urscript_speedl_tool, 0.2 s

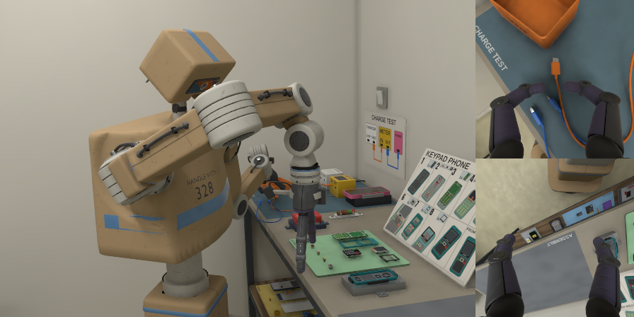R 122 394 913, 0 100 0, 30 0 95, 126, tips 0 -74 146, 0 74 147. L 114 553 1873, 22 84 49, 91 0 -42, 26, tips 0 22 130, 0 -21 131. Base. Camera 581, -1 21 98, 100 5 0

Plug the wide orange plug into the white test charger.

speedl(in_tool([0.000, 0.000, 0.000, 0.00, 0.00, 0.00]), a=5) # right
rq_move(0) # right
set_thumb([0.000, 0.000, 0.000]) # right
set_index([0.000, 0.000, 0.000]) # right
speedl(in_tool([0.022, 0.003, 0.094, 0.00, 0.00, 0.00]), a=5) # left
rq_move(203) # left
set_thumb([0.000, 0.000, 0.000]) # left
set_index([0.000, 0.000, 0.000]) # left
set_base([0.000, 0.000, 0.00])
